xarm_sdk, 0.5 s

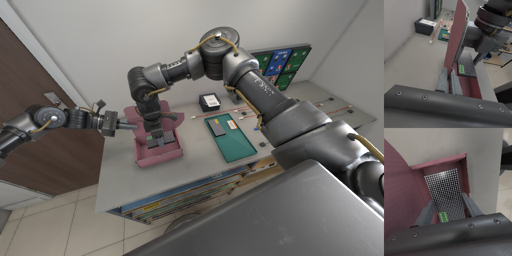R 510 -30 116, -1 0 -100, -100 6 1, 63. L 590 62 160, -11 -88 -47, -99 12 0, 6. Base. Camera 122 -30 605, 60 -25 -76, -39 -92 0
right.set_servo_cartesian([509.8, -30.2, 115.9, 179.6, -0.1, -93.7])
right.set_gripper_position(489)
left.set_servo_cartesian([590.0, 62.4, 159.7, -179.9, -62.0, -97.2])
left.set_gripper_position(45)
base.move(0.0, 0.0, 0.0)

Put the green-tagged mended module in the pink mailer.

right.set_servo_cartesian([512.5, -11.4, 32.6, 180.0, 0.1, -94.5])
right.set_gripper_position(436)
left.set_servo_cartesian([589.9, 62.4, 159.6, -179.9, -62.0, -97.3])
left.set_gripper_position(2)
base.move(-0.1, 0.0, 0.0)
